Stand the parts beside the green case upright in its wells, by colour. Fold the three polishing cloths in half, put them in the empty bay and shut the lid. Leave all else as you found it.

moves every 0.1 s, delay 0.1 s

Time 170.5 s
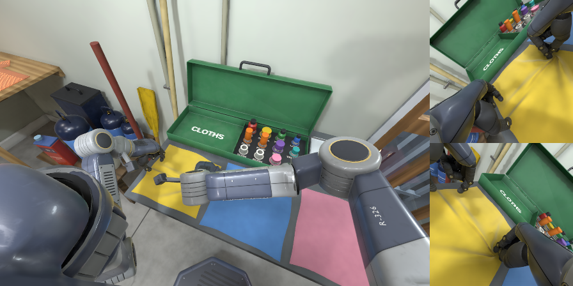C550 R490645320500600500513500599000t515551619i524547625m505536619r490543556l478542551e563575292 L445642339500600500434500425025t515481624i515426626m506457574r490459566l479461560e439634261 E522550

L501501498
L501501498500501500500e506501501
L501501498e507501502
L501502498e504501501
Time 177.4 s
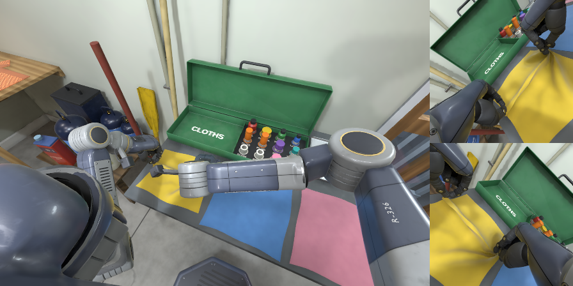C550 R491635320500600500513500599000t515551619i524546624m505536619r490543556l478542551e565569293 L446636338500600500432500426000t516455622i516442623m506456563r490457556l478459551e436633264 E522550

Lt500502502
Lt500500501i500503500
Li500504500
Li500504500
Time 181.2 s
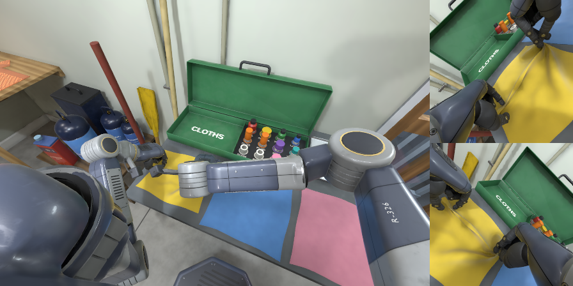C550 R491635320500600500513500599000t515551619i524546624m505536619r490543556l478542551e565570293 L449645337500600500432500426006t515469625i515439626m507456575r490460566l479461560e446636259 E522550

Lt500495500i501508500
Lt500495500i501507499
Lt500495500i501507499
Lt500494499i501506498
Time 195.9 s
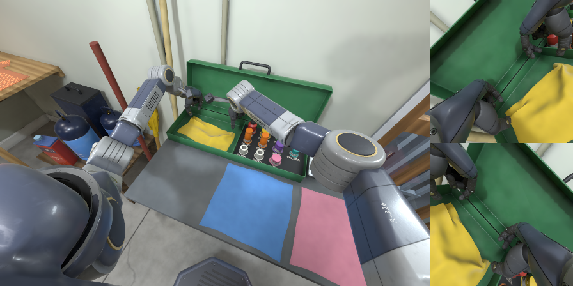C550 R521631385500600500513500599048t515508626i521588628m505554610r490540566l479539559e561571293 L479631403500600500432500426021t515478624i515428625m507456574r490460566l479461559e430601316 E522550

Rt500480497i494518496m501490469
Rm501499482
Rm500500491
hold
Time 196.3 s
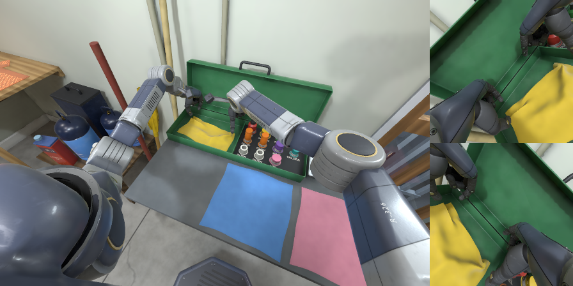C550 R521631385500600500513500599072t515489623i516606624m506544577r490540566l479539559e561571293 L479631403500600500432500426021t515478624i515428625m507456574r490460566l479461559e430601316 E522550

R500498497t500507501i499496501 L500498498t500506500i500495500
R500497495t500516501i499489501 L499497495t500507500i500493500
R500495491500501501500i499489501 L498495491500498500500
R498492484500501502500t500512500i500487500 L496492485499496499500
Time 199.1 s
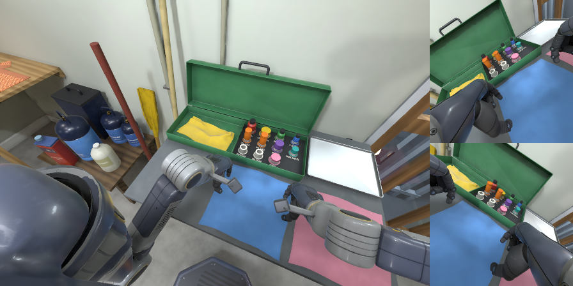C550 R553633295485599505530500595032t515515624i515579626m506544574r490540566l479539560e625571239 L508633315514599493454500411032t515485624i515421625m507456574r490460566l479461559e441635263 E522550

R499511499 L499513497
R499509498 L499510498
R500505498 L500505498
Le494498504
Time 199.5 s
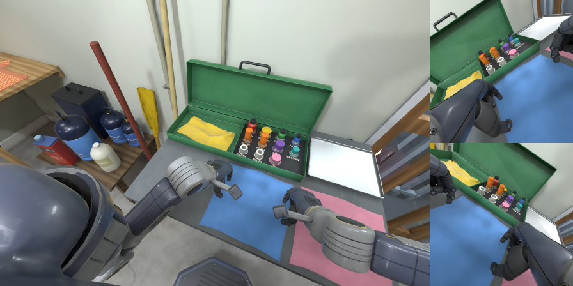C550 R553637294485599505530500595032t515515624i515579626m506544574r490540566l479539560e626573238 L509637314514599493454500411032t515485624i515421625m507456574r490460566l479461559e433633265 E522550

L500500499
hold
hold
hold
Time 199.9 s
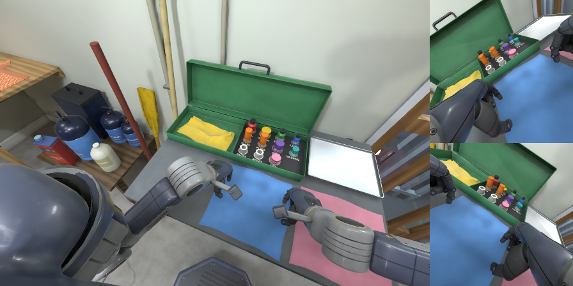C550 R553637294485599505530500595032t515515624i515579626m506544574r490540566l479539560e626573238 L509637314514599492454500411032t515485624i515421625m507456574r490460566l479461559e432632266 E522550

L499500499
R499500500 L498500499
hold
R499499500
hold
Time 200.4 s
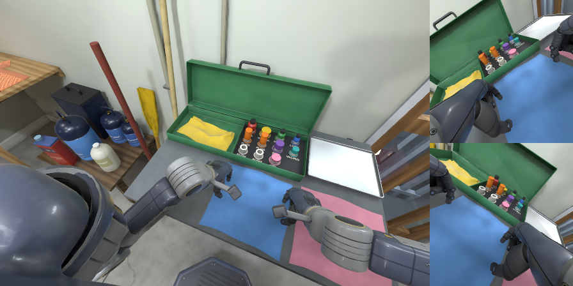C550 R553637294485599505530500595032t515515624i515579626m506544574r490540566l479539560e625573238 L508637314514599492454500411032t515485624i515421625m507456574r490460566l479461559e431632266 E522550

hold
R499507499501500500500 L500507499501500500500
R499514500 L500514500
R499516500501500499500 L499516500501500499500e476489507
R499514499 L499515499501500499500e475487511
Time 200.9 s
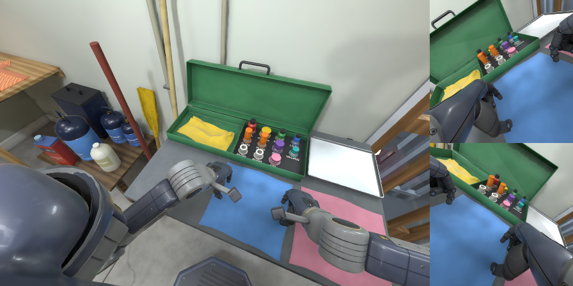C550 R553641295485599506530499595032t515515624i515579626m506544574r490540566l479539560e625577238 L509641314514599493454501411032t515485624i515421625m507456574r490460566l479461559e424629268 E522550

R500508499501500500500 L499509499e485491508
R500503499
R500500499
hold
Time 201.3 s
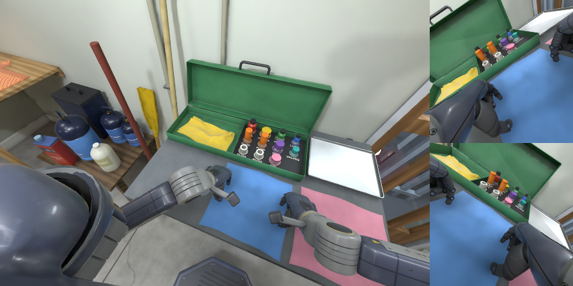C550 R553645294485599506530498595032t515515624i515579626m506544574r490540566l479539560e625579237 L509645314514599494454501411032t515485624i515421625m507456574r490460566l479461559e421626270 E522550

hold
R499501499 L499501499
R499502499 L500502499
R499502500 L500502499
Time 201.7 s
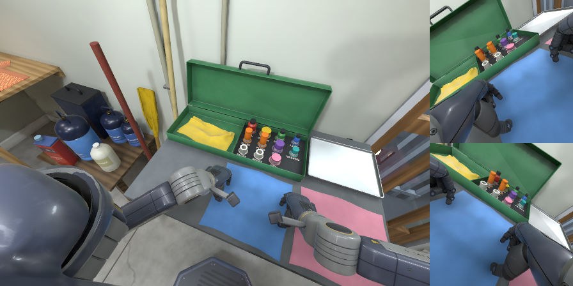C550 R553645294485599506530498595032t515515624i515579626m506544574r490540566l479539560e625579237 L509645314514599494454502411032t515485624i515421625m507456574r490460566l479461559e420626270 E522550

R499502500 L500502499
R499503499 L499502499
R499503499 L499502499
Lt499501501
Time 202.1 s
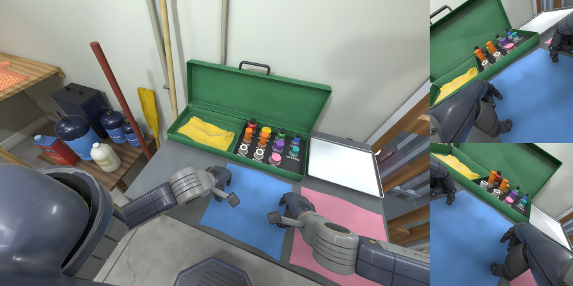C550 R553646295485599506530498595032t515515624i515579626m506544574r490540566l479539560e624579237 L509645314515599494454502411031t515484624i515421625m507456574r490460566l479461559e420626270 E522550

Rt500499501 L500502500
Lt499502501
hold
hold
hold
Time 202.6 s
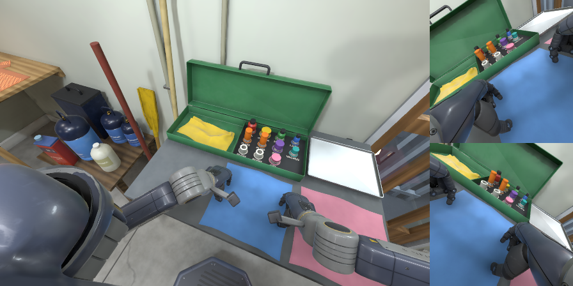C550 R553645295485599506530499595032t515515625i515579626m506544574r490540566l479539560e624579238 L509645314514599494454501411031t515485625i515421625m507456574r490460566l479461559e420626270 E522550

Lt499502500
Rt501498501 Lt499503500
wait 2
R500503499t500504500i500495500 Lt500496500i500505501
R500502499 L499502499
Rt500505500i500494500 Lt500495500i500505500
Rt500505500i500494500 Lt500495500i500507500
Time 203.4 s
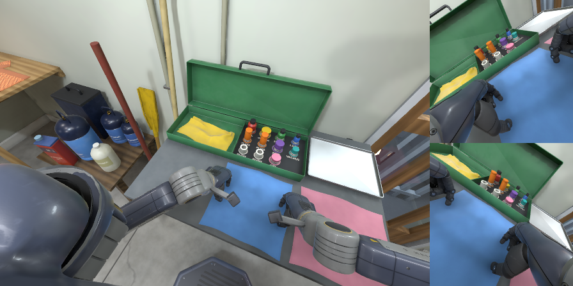C550 R553645295485599506530499595028t515516625i515575626m506544574r490540566l479539560e625579238 L509645314514599494453501411028t515483625i515425626m507456574r490460566l479461559e421626271 E522550

Ri500494500 Li500507500
Rt500506500i500494500 Lt500495500i500506500
Rt500507499i500493499 Lt500494500i500507500
Rt500508499i500493499 L500501501i500507500
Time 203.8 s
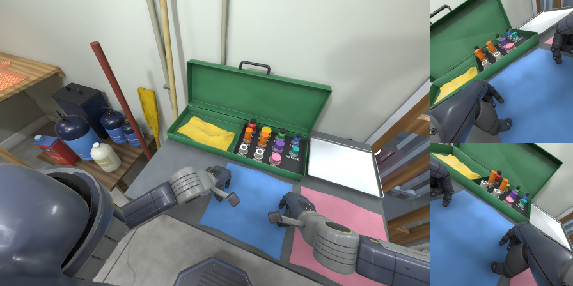C550 R553645295485599506530499595024t515517625i515568626m506543574r490540566l479539560e625579238 L509645314514599494453501411023t515483625i515433626m507456574r490460566l479461559e421626271 E522550

Ri500494500 L500502501t500493500i501507500
Lt500498499i501507499
Rt500507499i500496500 Li501507499
Ri501494500 L500502501i500506500
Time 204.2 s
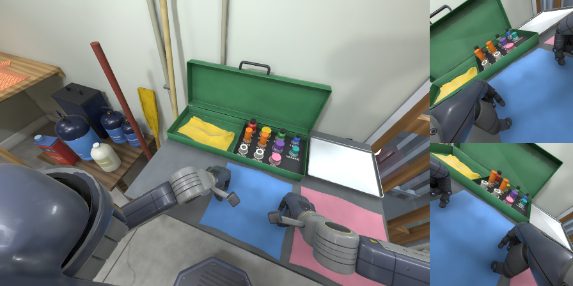C550 R553645295485599506530499595019t514518625i515561626m506544574r490540566l479539560e625579238 L509645314514599494453501412018t515482625i516442625m507456574r490460566l479461559e421626271 E522550

Rt501508500
R500503501i501495500 Li501505500
Rt500508500i500494500 Li501506499
R501503501t500503499i500495500 Li501506499
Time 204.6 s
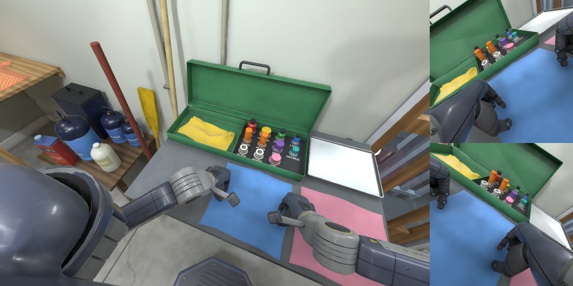C550 R553645295485599506530499596015t514520625i516555626m506544574r490540566l479539560e625579238 L509645314514599494453501412016t515483624i517448626m507456574r490460566l479461559e420626271 E522550

Rt501503499i501494499 L500502500i501505499
R501502501501501499500t501507499i501497499 Lt500492500i500504499
Rt501517497i502490496m500500499r500500499l500500499 L500503501t501481497i502513495m500500497r500500498l500500498
Rt502527494i503482492m500500497r500500497l501500497 Lt502471493i504521489r500500497l500500497
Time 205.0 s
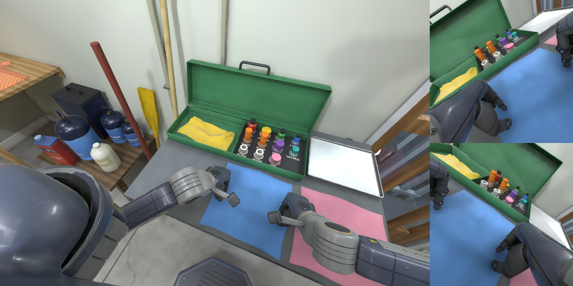C550 R553645295485599506530499595006t515523625i518546624m506544574r490540566l479539560e624580238 L509645314514599494453501412010t515482625i518456623m507456574r490460565l479461559e420626271 E522550

Rt503532490i504479488 L500502501t502467491i504520488m500500497l501500497
R500501501i503483490m500500497r500500497l501501497 Lm500500497r500500497l501499497
R500502501t501500501i499506502m500500502r500500502l500500502 Li503513492m500500497r500500497
Rt501504499i500501500 L499502501t501494499i499496502m500500503r500500503l500500503
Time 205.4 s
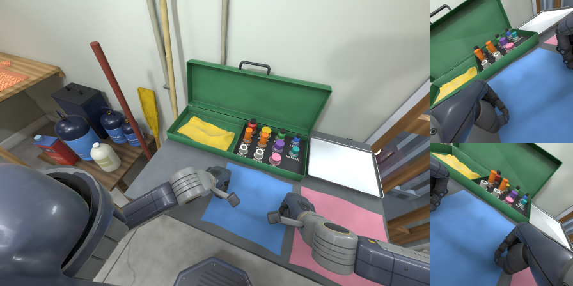C550 R553646295485599506530498595000t514532623i519541622m506544571r490540563l479540556e624580238 L509645314514599494453501412000t514470623i519463620m507456570r491460562l479460555e420626271 E522550

Rt502515496i502490495m501500500r500501500l500500501 L499503501t503485497i501505498m500500502r499500502l500500502
Rt503524492i504479489m500500497r500500497l500500497 Lt503475492i503514491m500500498r499499499l500499499
Rt503524491r500500497l501500497 Lt503474492i503516490m500500497r500500497l500500498
R501503501i504481489m500500497r500500497l501500498 L500503501t503475491m500500497r500500497l500500498
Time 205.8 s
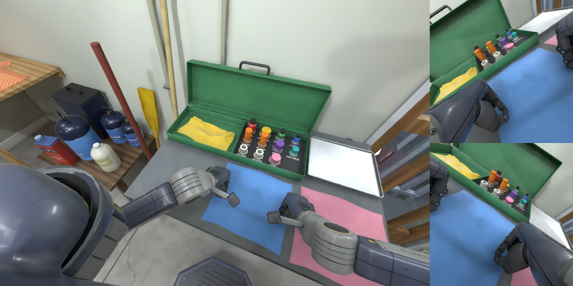C550 R553646295485599506530498595000t514533624i519540622m506544571r490540562l479539556e624580238 L509645314515599494453501412000t514469624i519462621m507456569r490459562l479460555e420626271 E522550

Rt504524491m500500497r500500497l501501498 Lt504475491m500500497r500500497l500500498
Rm500500497l500500498 Lt504475491l500499498
Rm500500497r500500497l500500498 Lm500500497r500499497l500499498
Rt504525491m500500497l500500498 Lm500500497l500499498
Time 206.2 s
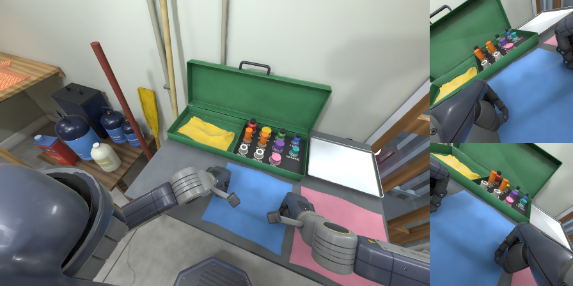C550 R553646295485599507530498595000t513533624i519540622m506544567r490540559l479540554e624580238 L509645314515599494453501412000t513469624i519462621m507456566r490459559l478459553e420626271 E522550

Rm500500497r500501498l500501498 Lr500499498l500499498
Rr500501498l500501498 Lm500499498r500499498
Rm500501498 Li503515491
R502502501r499501499l500501499 L499502502r500499499
R503500501m500501499 L499500503
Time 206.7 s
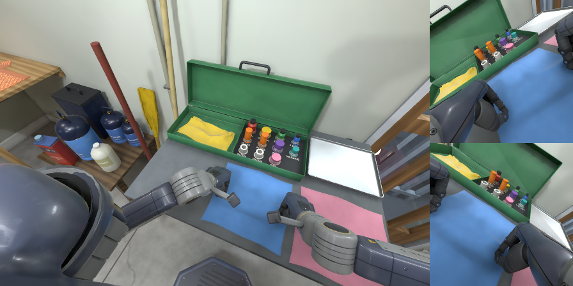C550 R553645295485599506530498595000t513533624i519540622m506544563r491541557l479541551e624580238 L509645314515599494453501412000t513468624i519462621m507455563r490458556l478458551e420626271 E522550

R503498501499500499500r499502499 L499498503500499501500
R502496500 L499497502t505476491
R501496499499500500500 L500496500500500500500
hold
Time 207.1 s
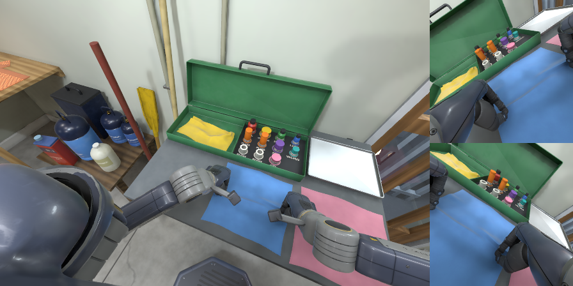C550 R554645295486599505530500595000t511535623i519540622m506545563r490543556l478542551e624578237 L508645314514599494454500411000t511467623i519462621m507455563r490457556l478458551e422627270 E522550

hold
Ri503485492
Rt505515495i502493496m500501498r500501498l500501498 L499500500
Rt504511496i501498498m500500499r500501499l500500499 Lt506480493i502511493m500500501r499500501
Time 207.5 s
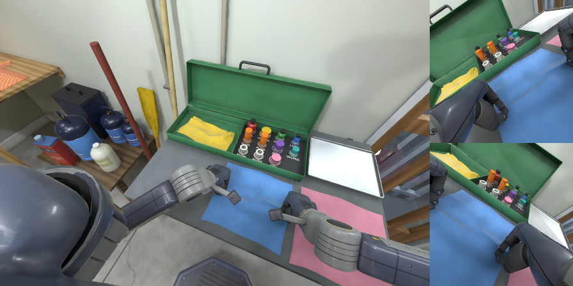C550 R554644295486599505530500595000t512535623i518542622m506545562r490543555l478542551e625578237 L509644314514599493454501411000t511467623i519462621m507455563r490457556l478458551e422627270 E522550

Rt503498499i499514503m500499504r500498502l500499501 Lt504495498i498489503m500501505r500500503l501501503
Rt502482501i499530504m500499507r500496506l501497506 Lt504513501i497468505m500501509r500502508l501503505
Rt501476502i498531503m500499510r500496508l501498507 Lt503520501i497463504m499499507r500501506l500502504
Rt500481501i498525500m500499508r500499508 Li497467501m499500506r500501503
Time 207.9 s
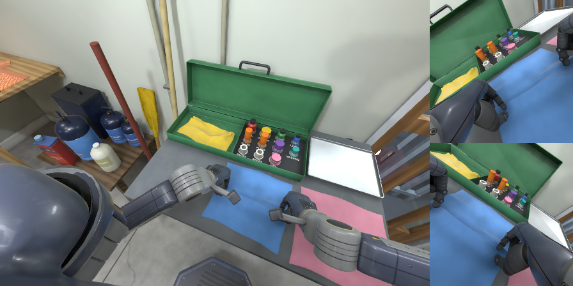C550 R554644295486599505530500595020t514521624i517569627m506544569r490540561l478539555e625578237 L508644315514599494454501411016t515476624i516434626m506456571r490459562l479461556e422627270 E522550

Rr500501504l500500502 Li499485499m500500502r500500502l500500502
Ri499505499r500501503l500500502 Lt500503500i500496499m500500502r500500502
Rt501500500m500500501 Li500501500m500500501r500500502
Lr500500502l501500502
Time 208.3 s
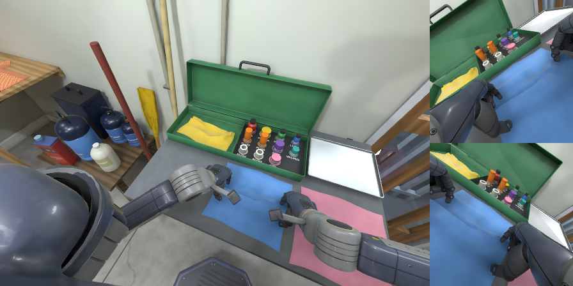C550 R554644295486599505530500595034t515513624i516580625m506543574r490540566l478539559e625578237 L508644315514599493454501411033t515486624i515421625m506456574r490459565l479461558e422627270 E522550

Rl501500501
Rt500501500i499499500 Lr500501501
Rt500501500 L500500500l500500501
hold
R500500500
hold
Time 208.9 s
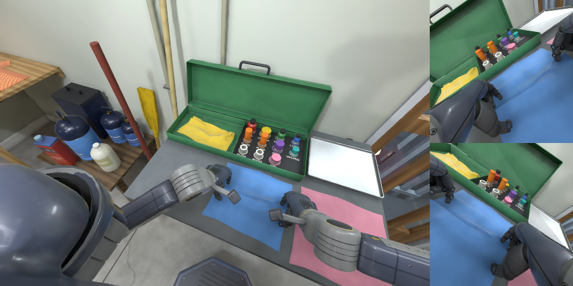C550 R554644295486599505530500595032t515514624i515579625m506543574r490540566l479539559e625578237 L509644315514599493454500411032t515486624i515421625m506456574r490460566l479461560e422627270 E522550

R500500500 L500500500
hold
R500500500
L500499500499500500500
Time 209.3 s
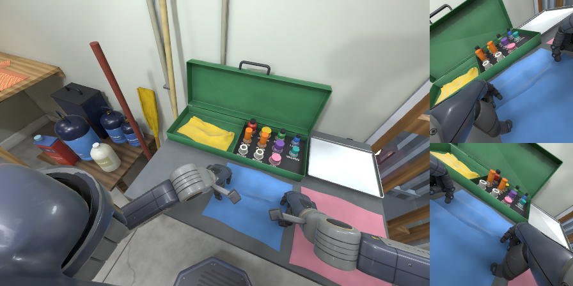C550 R554644295486599505530500595032t515514624i515579625m506543574r490540566l479539559e625578237 L509644315514599493454500411032t515486624i515421625m506456574r490460566l479461560e422627270 E522550

R500499500
L500500500
R500500500499500500500
L499500500
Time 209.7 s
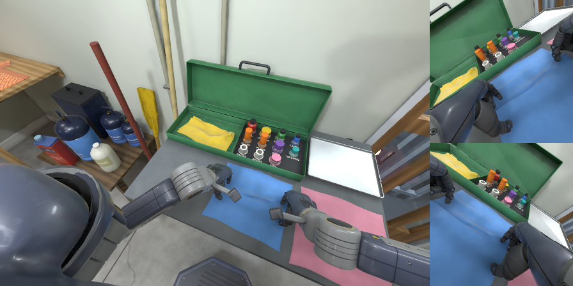C550 R554644295486599504530501595032t515514624i515579625m506543574r490540566l479539559e625578238 L509644315514599492454500411032t515486624i515421625m506456574r490460566l479461560e423628270 E522550

hold
hold
R500500500 L500500500
hold
hold
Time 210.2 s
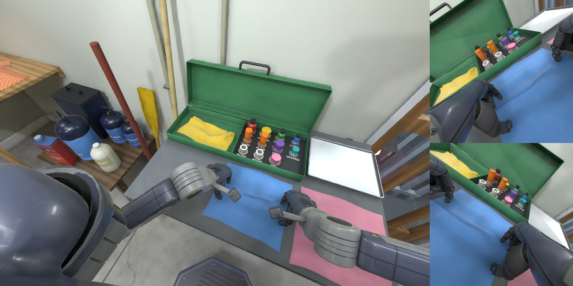C550 R554645296486599504530501595032t515514624i515579625m506543574r490540566l479539559e625578238 L509645316514599493454500411032t515486624i515421625m506456574r490460566l479461560e423628270 E522550

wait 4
R499500499
R499501500 L500501499
R499502500 L500503499
R499503499 L500503499
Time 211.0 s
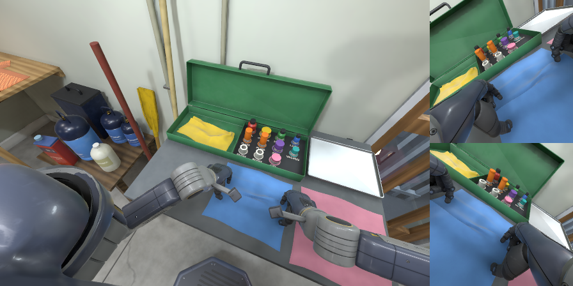C550 R554645296486599504530501595032t515514624i515579625m506543574r490540566l479539559e624578238 L509645316514599492454500411032t515486624i515421625m506456574r490460566l479461560e423628270 E522550

R499503499 L499503499
R499503499i501500500 L500503499
hold
R499503499
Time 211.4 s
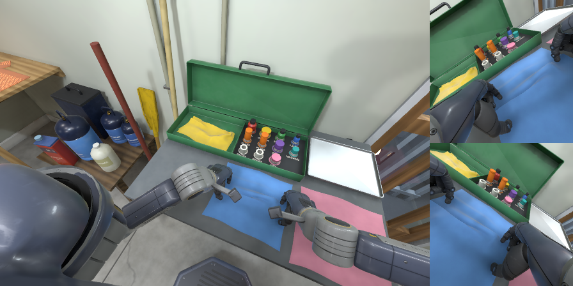C550 R554645296486599504531500595032t515514624i515579625m506543574r490540566l479539559e624579238 L509645316514599493454500411032t515486624i515421625m506456574r490460566l479461560e423628271 E522550

Ri501500501
Li501500501
Rt501500501 Lt501500501
R499502499499499501500 L499502499
Ri501501500
hold
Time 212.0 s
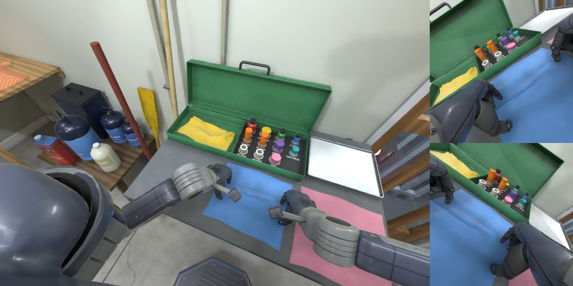C550 R554645296485599504530500595032t515514625i515579626m506543574r490540566l479539559e625578238 L509645316514599493454500411032t515485625i515421626m506456574r490460566l479461560e423628271 E522550

hold
Rt500500499
Lt500501500
Ri501501500
hold
L500502499i500500499
R498500499i501502501 L500500499499501501500
R498497499 L500497499t500501499
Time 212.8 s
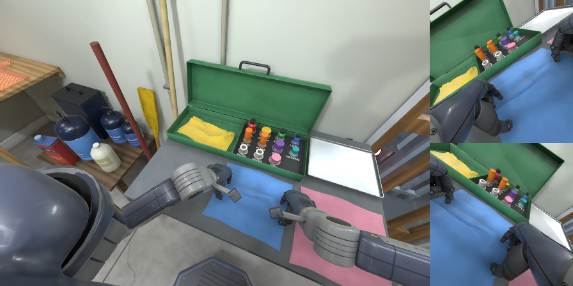C550 R554645296485599504530500595032t515514624i515579625m506543574r490540566l479539559e625578238 L509645316514599492454499411032t515485625i515421625m506456574r490460566l479461560e424628271 E522550

R498494499 L500494500499500501500
R499493500499500500500 L500492500499500501500
R500494501i499499499 L501493501499501500500
R501497502 L501496501
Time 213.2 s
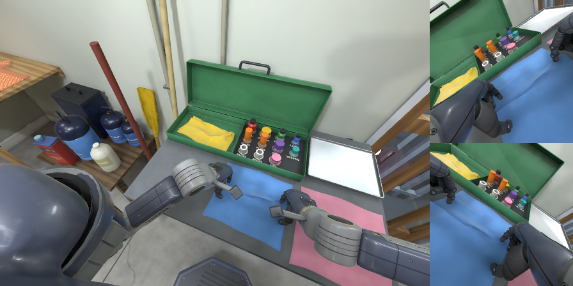C550 R554643296485599503530502595033t515514624i516581626m506543574r490540566l479539559e625577238 L509643316512599490453497412033t515486624i515421625m506456574r490460566l479461560e428630270 E522550

R501500503 L500501502t500500501
R501503502 L500503502
R500504500 L500504501
R499503499 L500503499t500499500
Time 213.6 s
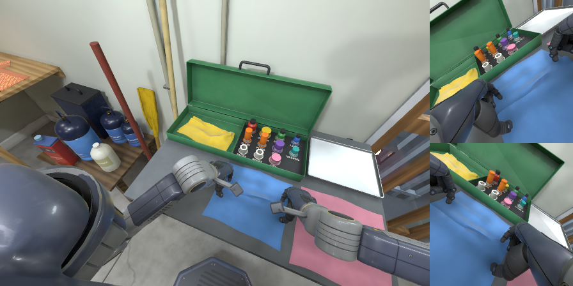C550 R554644297485599503530502595033t515514624i515580625m506543574r490540566l479539559e625577238 L510643317512599490453497412033t515486625i515421625m506456574r490460566l479461560e428630270 E522550

hold
hold
hold
L499501500
R499502499 L500502499
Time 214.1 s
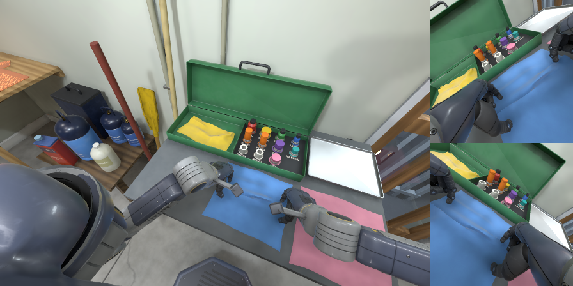C550 R554644297485599503530502595033t515514624i515580625m506543574r490540566l479539559e624577238 L510644317512599490453497412032t515485625i515421625m506456574r490460566l479461560e428630270 E522550

R499503500 L500503498
R499503500 L500504499
R499503499 L499504499
R499503499 L499504499
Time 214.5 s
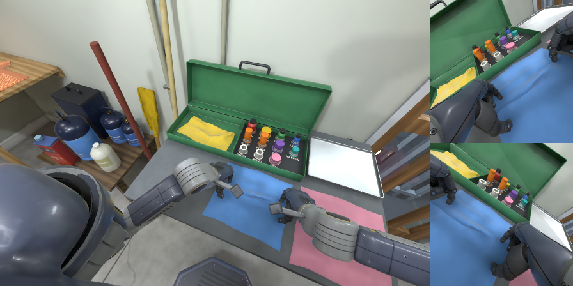C550 R554645297485599503530502595033t515514624i515580625m506543574r490540566l479539559e624579238 L510645317512599490453497412032t515485625i515421625m506456574r490460566l479461560e427629270 E522550

R499504499
R499504499i500499501 L500504499499500501500i500500501
R499504499499500501500
hold
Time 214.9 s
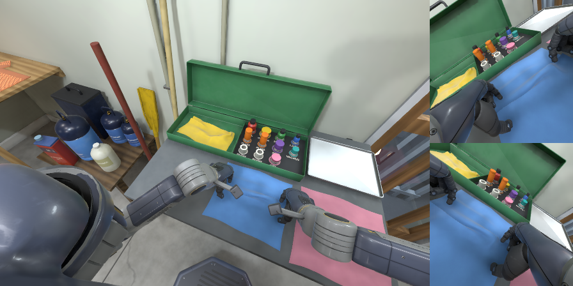C550 R554646298485599504530501595032t515514624i514579625m506543574r490540566l479539559e624579238 L510645317513599491453498412032t515485625i515421625m506456574r490460566l479461560e427629271 E522550

L499504499
R499503498i501500500 Li500499501
Li499498501
hold
R499503499i501499501 L499504499
hold
Li500498500
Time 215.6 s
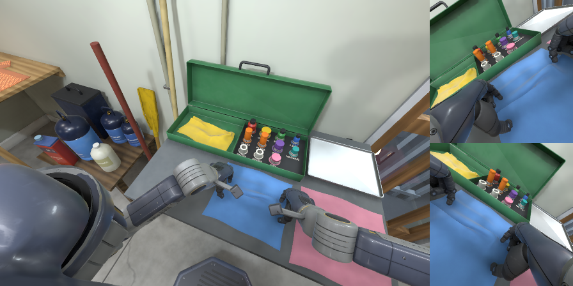C550 R554645298485599504530501595032t515514624i515579626m506543574r490540566l479539559e624579238 L510645317513599491453498412032t515485625i515422626m506456574r490460566l479461560e426629271 E522550

hold
Ri501499500
Rt500505501i501494500 Lt500495500i500506500
Ri500494500
Rt500505500 Lt500495500
Rt500505500i500494500 Lt500496500i500507500
R499503498t500505500i501493500 Lt500496500
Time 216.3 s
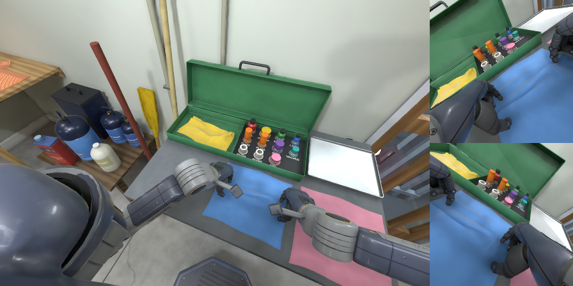C550 R554645298485599504530501595027t515518625i514578626m506543574r490540566l479539559e624579238 L510645317513599491453498412026t515480625i515423626m506456574r490460566l479461560e426629271 E522550

Rt500504500i501498500 L499503498t500496500i500508499
Rt500505500 Lt500496500i500503499
Rt499505499 L498504498t500496500
Rt499505500 Lt499496500
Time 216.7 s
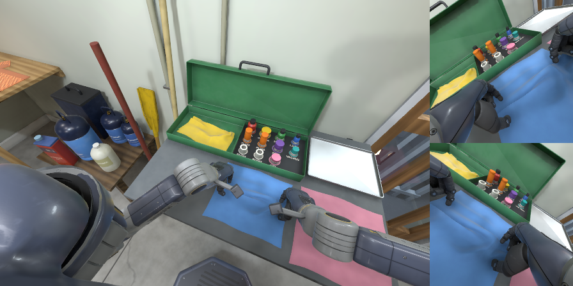C550 R554645298485599504530501595023t516523625i515578626m506543574r490540566l479539559e624579238 L510645317513599491453498412021t515476625i515424626m506456574r490460566l479461560e427629271 E522550

Rt499505500i500499500 Lt499495500i500501500
Rt500504500 Lt500495500i500501500
R499503498t500506500 L499504498t500495500i500501500
Lt500496500i500501500
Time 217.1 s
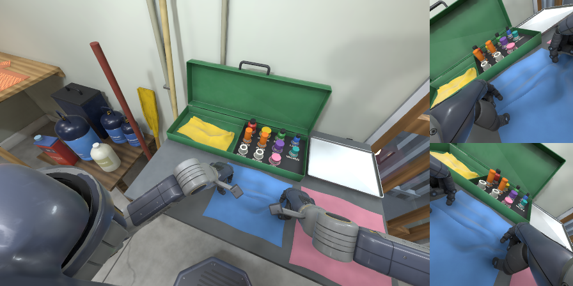C550 R554645298484599504530501595020t515526625i514579626m506543574r490540566l479539559e624579238 L510645317513599491453498412016t515470625i515422626m506456574r490460566l479461560e427629271 E522550

Rt500506499 Lt500496500i500501500
Rt501508499i501498499 Lt500496500i500501500
Rt501507498i501495499 Lt500495500
Rt501515496i502485498m500500498r500500498l500500499 Lt500494500i500501500
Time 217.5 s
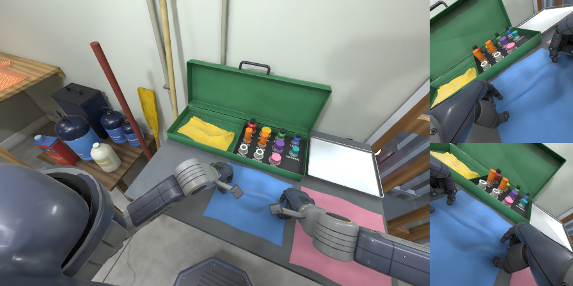C550 R554645298484599503530501595017t515530625i515579625m506543574r490540566l479539559e624579238 L510645317513599491453498412013t515467625i515422625m506456574r490460566l479461560e427629271 E522550

Rt503523491i503476495m500500497r500500497l500500497 L499503499t500493499i500501500
Rt503522491i503475494m500500497 Lt500496499
Rt502515494i502481495m500500497r500500497l501500498 Lt501487495i501512498m500500499r500499499l500500499
R499501498t501511496m500500497r500500497l501501498 Lt502478491i502521496m500500497r500500497l501500497
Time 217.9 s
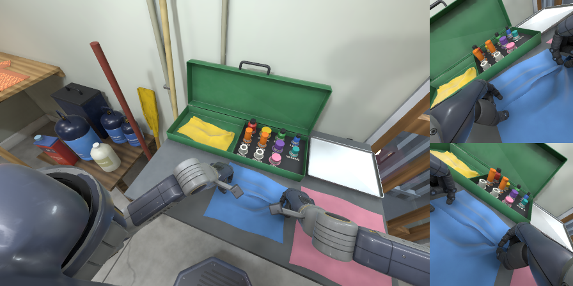C550 R554646298484599503530502595000t517547619i517563623m506543571r490540563l479540556e624579238 L510645317512599490453497412010t515464625i515421625m506456574r490460566l479461560e427630271 E522550

R499502499i501486496m500500497l501501498 L499503499t503476489i503527494
Rt501513495i502485495m500500497r500500497l500500498 Lt502484493m500500497r500500497l501499497
R499503499t501514494i502484494m500500497l500500498 L499502499i502514496m500500497r500500497l501500497
Rm500500497r500501497l500500498 L500503499t501488495i502515495m500500497r500500497l500500498
